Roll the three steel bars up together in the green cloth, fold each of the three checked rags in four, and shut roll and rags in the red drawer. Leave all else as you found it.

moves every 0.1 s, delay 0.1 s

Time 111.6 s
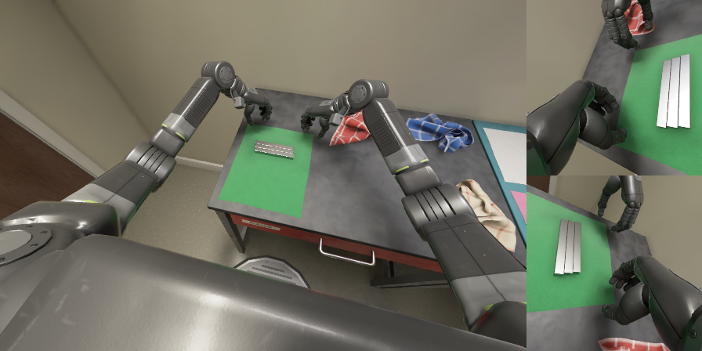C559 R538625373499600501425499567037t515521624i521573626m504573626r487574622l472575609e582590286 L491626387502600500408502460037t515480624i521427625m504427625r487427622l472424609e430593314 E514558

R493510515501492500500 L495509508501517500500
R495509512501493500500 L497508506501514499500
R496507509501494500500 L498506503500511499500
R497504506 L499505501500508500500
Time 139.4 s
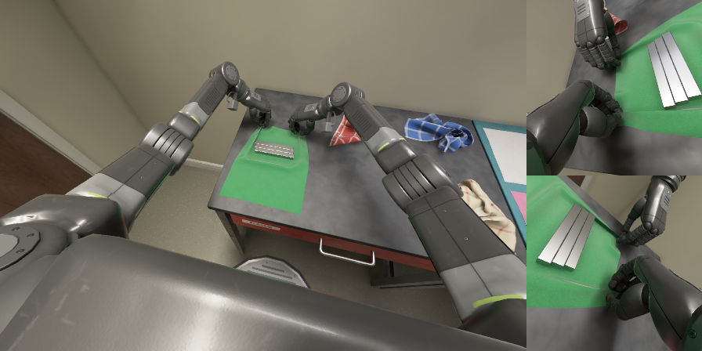C558 R531636382502599511410497543010t517539620i521563623m504565624r487565622l472568609e572581295 L494636392502600500401502488000t517452621i523442626m505453621r487451622l472448610e441586321 E514558

Rt500503500m500497500r500497500l500497500
R498500500501500500500t500503500i500497500m500497500l500497500
R498500500501500501500t500503500i500497500m500497500r500497500l500497500
Rt500503500i500497500m500497500r500497500l500497500
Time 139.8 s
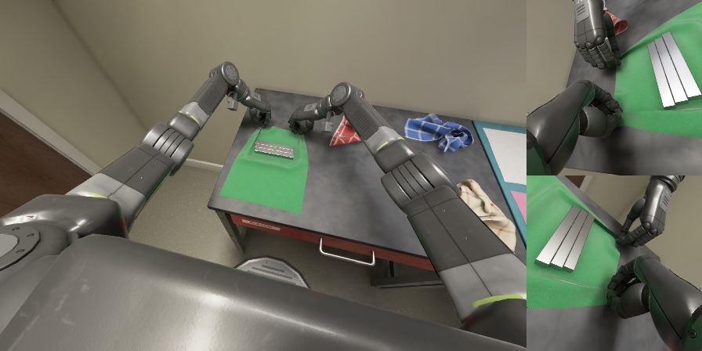C558 R530636383501599511410496543003t516542620i521559623m504562624r487562622l472563609e571581295 L493636392502600500401502488000t517452621i523442626m505453621r487451622l472448610e441586321 E514558

R498500500t500504499i500497500m500497500r500497500l500497500
Rt500505498i500496499m500496499r500497500l500497500
R497500500501500501500t500506498m500496499r500497500
Ri500496499l500498500
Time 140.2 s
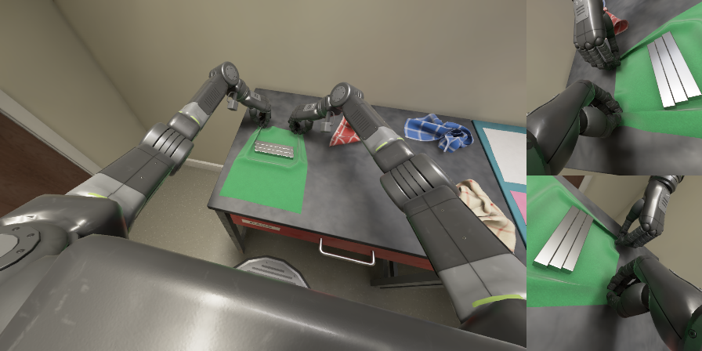C558 R530636383500599511410495543001t516542621i521557624m504560624r487558622l472560609e570581296 L493636392502600500401502488000t517452621i523442626m505453621r487451622l472448610e441586321 E514558

R498500500
R498501500t501507498i499495499m500497499
R497501500500500501500m500496499r500499500l501499500
hold
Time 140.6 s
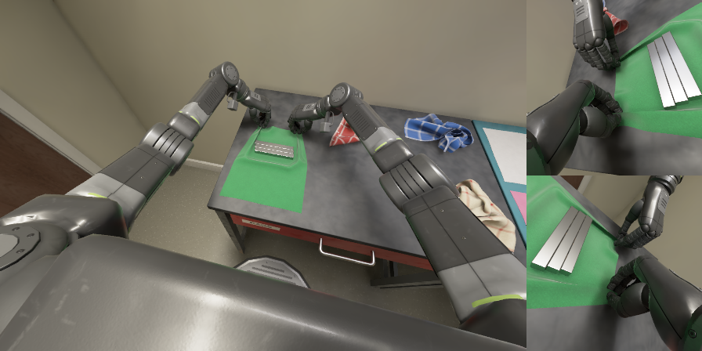C558 R529636384499599512410494543001t516542621i521557624m504559624r487556622l472558609e570581296 L493636392502600500401502488000t517452621i523442626m505453621r487451622l472448610e441586321 E514558

R499501499t501508498i500494498l500499500
R499501499m500496498r500499500l500499500
Rt501508497m500495498
Rt501508497i500493498r500499500l500499500
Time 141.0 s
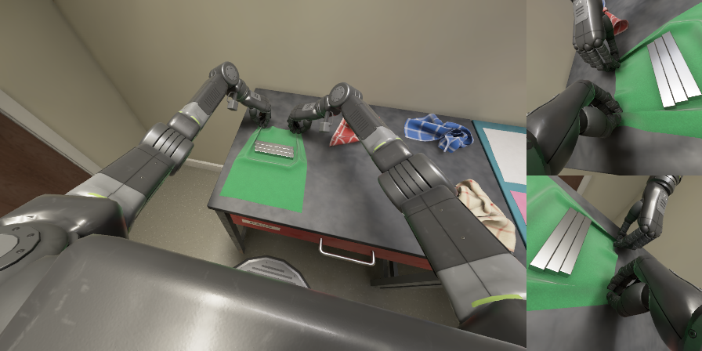C558 R528636384498599512410493543001t516543622i521558625m504559625r487555622l472557609e570581296 L493636392502600500401502488000t517452621i523442626m505453621r487451622l472448610e441586321 E514558

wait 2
Rr500499500
Rt501509497
hold
Rm501495498l500499500
Ri499492497
hold
R500500498501500500500 L500500498
R500497498 L499497498501500500500
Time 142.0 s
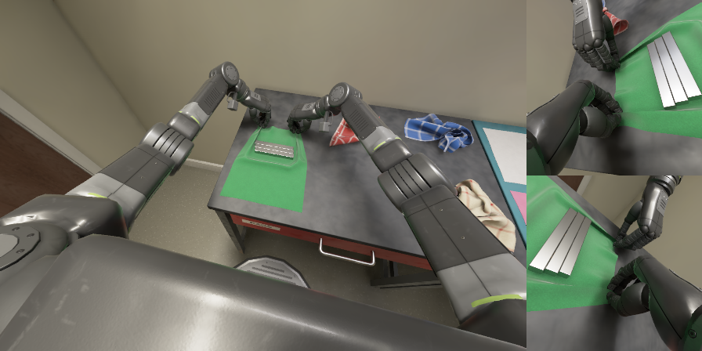C558 R528636384498599512410493543000t516543622i520558625m504558625r487553622l472555609e569581296 L493636392502600500401502488000t517452621i523442626m505453621r487451622l472448610e441586321 E514558

R500493496502501499500 L498492496502500500500
R500487494503502498500 L497487494504500499500i496524489
R499483492504502498500t501506498i500494498m500497499 L497483492505500499500
R500481491505502498500t500501500i500497499m500498499 L497483491505500499500
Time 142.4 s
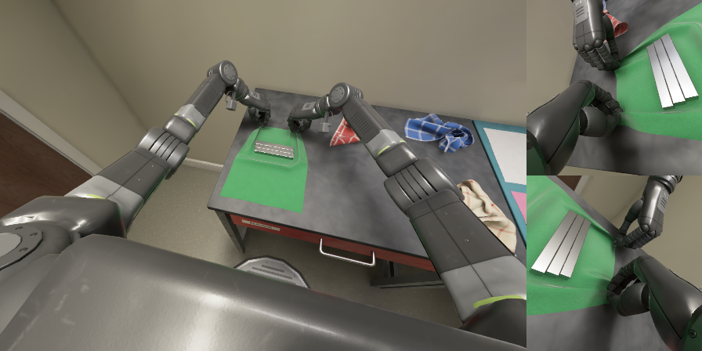C559 R528633382500599515411493544000t516543622i520558625m504557625r487553622l472555609e573583293 L493633390502600503401503488000t517452621i524442626m505453621r487451622l472448610e438588319 E514558

R499483490504502498500t500500501 L498483491505500498500
R500485489505501498500 L497485490505500498500m500502499
R499486488505501499500t500501500m500498500r500499500 L497485488505500498500
R499486486505501499500t500502499i500497500l500499500 L496486487506500499500i494523490
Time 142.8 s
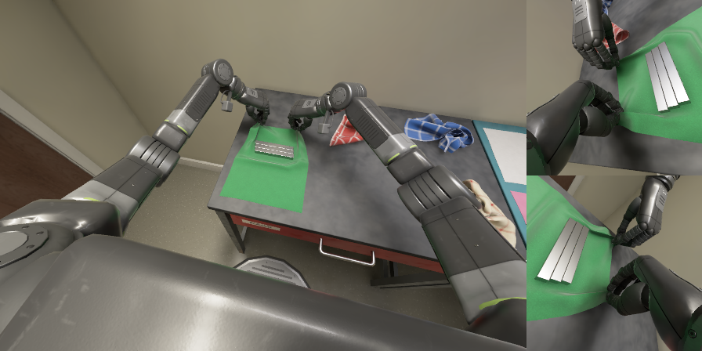C559 R528627379503598521411493546000t515541623i520557625m504556624r487553622l472555609e580584291 L491627388504599510401505488000t516449620i525443626m504452621r487451622l472448610e432592316 E514558

R498486485505501499500 L496486485506500498500
R499487484505500499500t500503499m500498499r500499500 L495487485506500498500t504477486
R499490484505500499500i500497499l500499500 L495489484506500498500
R499491483506501499500r500499500 L495491484506500499500
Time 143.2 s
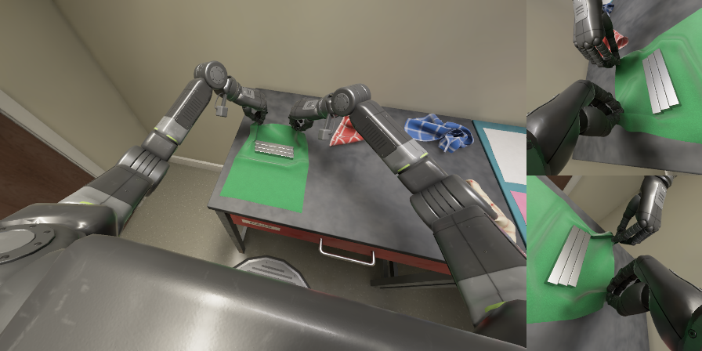C559 R528623374504596528412491546000t515540623i520556625m504555625r487552622l472554609e586586287 L490623383506598518401508489000t515449620i525443626m504452621r487451622l472448610e425595312 E514558

R498492483506501499500 L495493484506500499500
R498493482506501499500 L496493483507500498500
R498494483506500499500 L496494482507501498500
R498496483505500500500 L496495483506500498500
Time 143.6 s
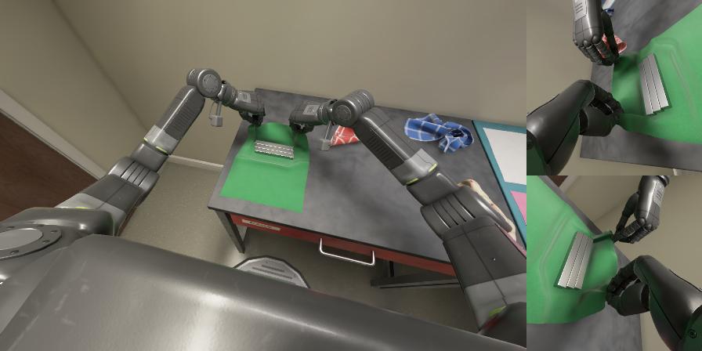C559 R527620369506593535412489546000t515540623i520556625m504555625r487551622l472553609e591589282 L488620378508596527401511490000t515449620i525443626m504452621r487451622l472448610e419599307 E514558

R498496484504501500500 L495496485505500499500
R498497487504501500500 L497497488503500499500
R499498490 L498498491502500499500
L499498495501500500500
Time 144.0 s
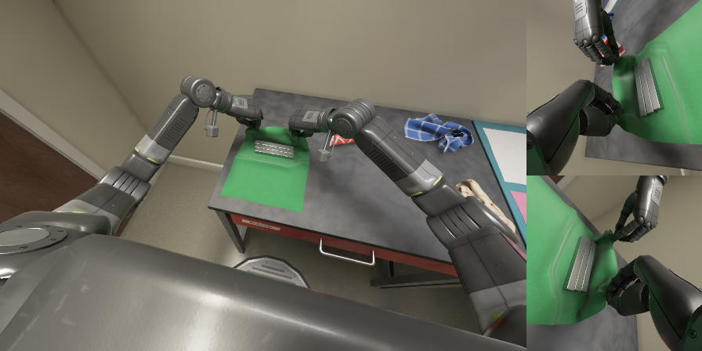C558 R526619364507591540412486546000t515540623i520556625m504555625r487551622l472553609e595591278 L487619373509594532401513491000t515448620i525443626m504452621r487451622l472448610e413601302 E514558

hold
hold
hold
hold
hold
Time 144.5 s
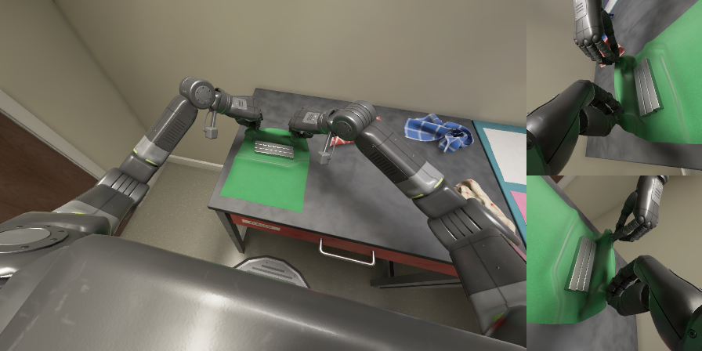C558 R526619363507591541412486546000t515540623i520556625m504555625r487551622l472553609e595592277 L486619372509594533401513491000t515448620i525443626m504452621r487451622l472448610e413602301 E514558

L501499498
hold
L501498498
L501498498
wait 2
R500499496502500499500 L499499496502500499500
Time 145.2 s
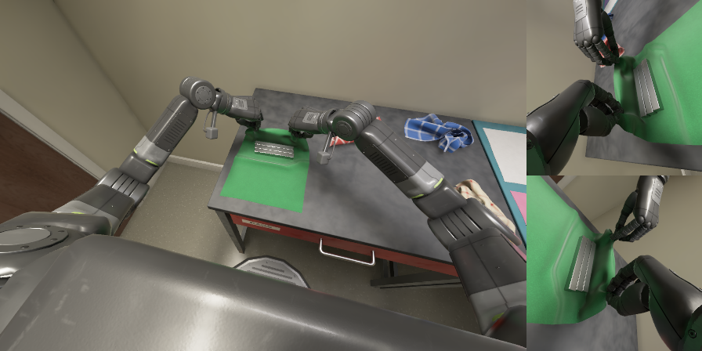C558 R526619363507591541412486546000t515540623i520556625m504555625r487551622l472553609e595592277 L487619372509594533401513491000t515448620i525443626m504452621r487451622l472448610e413602301 E514558

R499500492503500499500 L498500492504501499500
R499501487504500499500e507504492 L496501488506501499500
R499502485504501499500e508505489 L495502485508501499500
R499503484505501499500 L495503485508501499500
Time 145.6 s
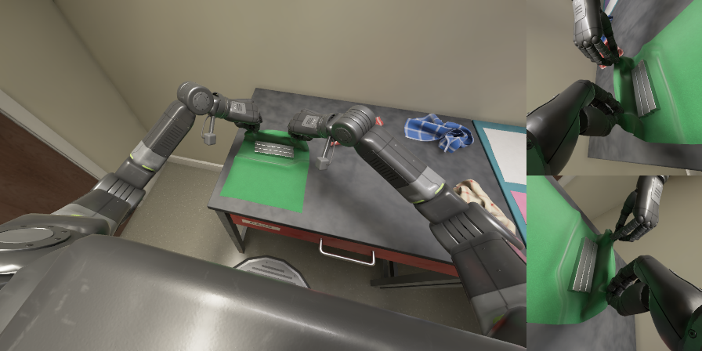C559 R526619360508589544412485545000t515540623i520556625m504555625r487551622l472553609e596592275 L486619369511592538401515492000t515448620i525443626m504452621r487451622l472448610e410603298 E514558

R498504484505500500500 L495504485508502499500
R499506485505500499500m500498500 L495505486508502499500
R499506486506500499500 L496506485509501498500
R498507486507501498500 L496507486509500498500i494523489
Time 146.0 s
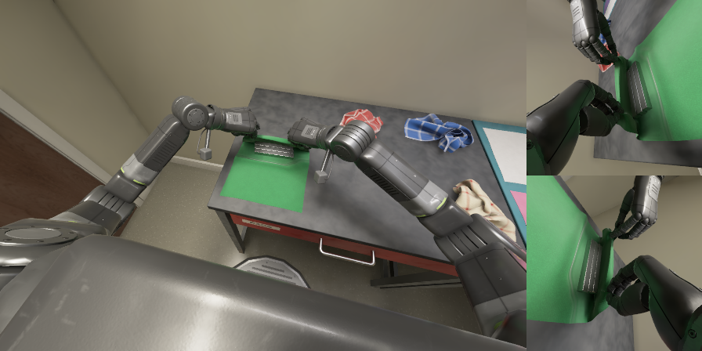C558 R525621355509586550412483545000t515540623i520556625m504556625r487551622l472553609e598596270 L484621365513587547401517496000t515448620i525443626m504451621r487451622l472448610e405605291 E514558

R498508486508500498500t500504499 L497508486509500498500
R499510486508500498500i500497499r500499500 L497509487508500498500
R499511487508500498500 L497511488508500498500
R499511488508500498500t500505499l500499500 L497512489508500498500i496524489
